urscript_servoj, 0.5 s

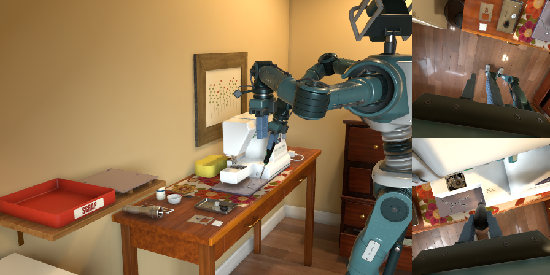R joints 102 28 -126 100 -104 55 -100, 510 -138 945, 31 -3 -95, -3 -100 2, 25. L joints 81 77 -69 123 95 -102 46, 356 329 1098, 0 0 -100, -1 -100 0, 23. Torso joints 475. Base. Camera -178 1588 1382, 50 -84 -21, -86 -51 -2
servoj([1.7847, 0.4872, -2.2038, 1.7464, -1.8214, 0.9572, -1.7483]) # right
rq_move(196) # right
servoj([1.4145, 1.3392, -1.1967, 2.1448, 1.6594, -1.7754, 0.8014]) # left
rq_move(201) # left
set_torso([0.475])
set_base([0.000, 0.000, 0.0000])

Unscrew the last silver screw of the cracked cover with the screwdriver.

servoj([1.8079, 0.4573, -2.2483, 1.7371, -1.7972, 0.9217, -2.7842]) # right
rq_move(254) # right
servoj([1.4132, 1.3376, -1.1978, 2.1423, 1.6578, -1.7746, 0.8004]) # left
